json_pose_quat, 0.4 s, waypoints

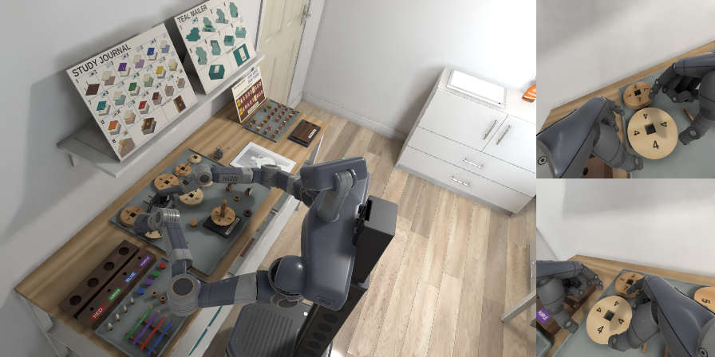R 651 -38 63, -1 70 -72, 100 2 0, 57, tips 15 -2 124, 15 96 125, 6 43 74, -10 40 66, -21 39 60. L 649 48 63, 0 -22 -98, -100 -1 0, 57, tips 15 2 124, 15 -96 125, 6 -44 74, -10 -40 66, -21 -39 59. Base. Camera 106 822 1321, 12 -70 -70, -94 -31 15
{"right": {"position": [0.651, -0.038, 0.063], "rotation": [0.266, -0.649, -0.662, -0.264], "gripper": 0.057, "thumb": [0.015, -0.002, 0.124], "index": [0.015, 0.096, 0.125], "middle": [0.006, 0.043, 0.074], "ring": [-0.010, 0.040, 0.066], "little": [-0.021, 0.039, 0.060]}, "left": {"position": [0.649, 0.048, 0.063], "rotation": [0.077, 0.707, -0.699, 0.078], "gripper": 0.057, "thumb": [0.015, 0.002, 0.124], "index": [0.015, -0.096, 0.125], "middle": [0.006, -0.044, 0.074], "ring": [-0.010, -0.040, 0.066], "little": [-0.021, -0.039, 0.059]}, "base": [0.000, 0.000, 0.000]}

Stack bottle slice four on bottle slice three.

{"right": {"position": [0.650, -0.040, 0.022], "rotation": [0.264, -0.652, -0.660, -0.265], "gripper": 0.056, "middle": [0.006, 0.043, 0.073], "little": [-0.021, 0.039, 0.059]}, "left": {"position": [0.650, 0.047, 0.023], "rotation": [0.072, 0.711, -0.696, 0.076], "gripper": 0.056}}
